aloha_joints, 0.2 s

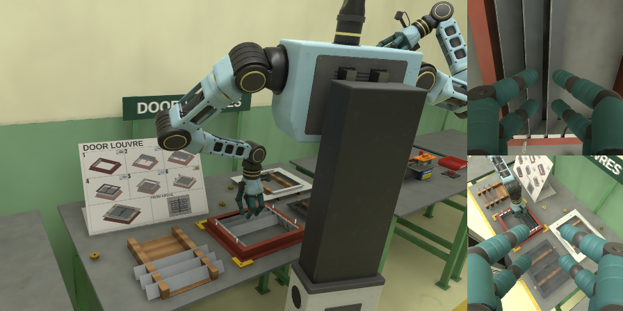R joints 7 72 44 115 132 -105 60, 326 -309 616, 20 73 -65, 96 -27 -1, 30, tips 19 -23 131, 19 23 131, -19 23 131, -19 -23 131. L joints 31 42 -85 111 38 -73 95, 272 115 69, -3 -4 -100, -94 -35 5, 13, tips 18 15 131, 19 -15 131, -19 -15 131, -19 15 131. Torso joints 894. Base. Camera -759 504 685, 90 -27 -35, -26 -96 9
[0.532, 0.735, -1.480, 1.937, 0.660, -1.266, 1.650, 0.12, 0.018, 0.015, 0.131, 0.019, -0.015, 0.131, -0.019, -0.015, 0.131, -0.019, 0.015, 0.131, 0.115, 1.251, 0.765, 2.004, 2.311, -1.835, 1.041, 0.27, 0.019, -0.023, 0.131, 0.019, 0.023, 0.131, -0.019, 0.023, 0.131, -0.019, -0.023, 0.131, 0.894, 0.000, 0.000, 0.000]

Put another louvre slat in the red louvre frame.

[0.541, 0.937, -1.475, 2.045, 0.800, -1.200, 1.557, 0.12, 0.018, 0.015, 0.132, 0.019, -0.015, 0.131, -0.019, -0.015, 0.132, -0.019, 0.015, 0.131, 0.116, 1.253, 0.765, 2.005, 2.312, -1.835, 1.042, 0.27, 0.019, -0.023, 0.132, 0.019, 0.023, 0.131, -0.019, 0.023, 0.131, -0.019, -0.023, 0.131, 0.894, 0.000, 0.000, 0.000]
